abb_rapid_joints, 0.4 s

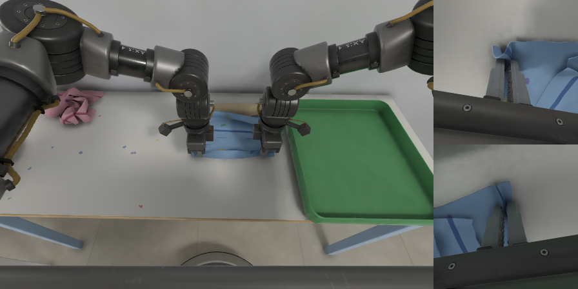R joints 100 17 -121 105 -60 2 87, 486 -147 14, 0 0 -100, -100 2 0, 7. L joints 94 6 -112 97 -68 2 89, 482 54 13, 0 0 -100, 100 -3 0, 6. Torso joints 642. Base. Head 0 55. Camera 121 0 568, 58 0 -82, 0 -100 0
T_ROB_R: MoveAbsJ [99.6,17.0,-121.4,105.2,-60.0,1.9,87.1], vmax, fine, tool0;
T_ROB_R: g_MoveTo 6.7;
T_ROB_L: MoveAbsJ [94.2,5.8,-111.9,96.7,-68.1,1.8,88.9], vmax, fine, tool0;
T_ROB_L: g_MoveTo 5.8;
Set_torso [642.3];
Set_base [0.0,0.0,0.0];
Set_head [0.1,54.9];

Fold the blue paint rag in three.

T_ROB_R: MoveAbsJ [99.2,16.9,-121.5,104.4,-59.9,1.9,86.6], vmax, fine, tool0;
T_ROB_R: g_MoveTo 1.6;
T_ROB_L: MoveAbsJ [94.0,5.8,-112.1,96.2,-67.9,1.6,88.5], vmax, fine, tool0;
T_ROB_L: g_MoveTo 4.6;
